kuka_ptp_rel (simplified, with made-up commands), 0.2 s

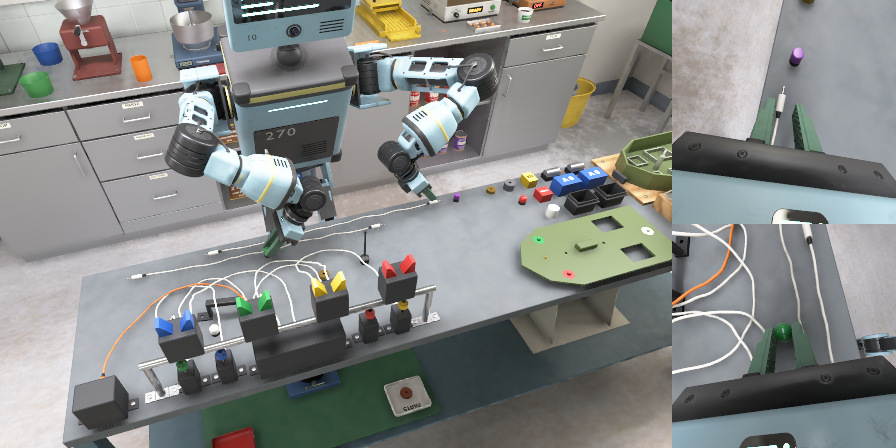R joints 129 12 -124 106 -85 95 -1, 420 -168 32, -1 -62 -79, -100 1 0, 21. L joints 135 44 -132 131 -101 98 -6, 365 337 48, 0 61 -79, 100 1 0, 24. Torso joints 425. Base. Camera 1312 -229 952, -70 20 -69, 30 95 -3

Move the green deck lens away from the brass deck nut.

R: PTP_REL {A1 -0.79, A2 -0.36, A3 -0.34, A4 -0.47, A5 -0.53, A6 -0.37, A7 0.24}
R: GRIP(16.6)
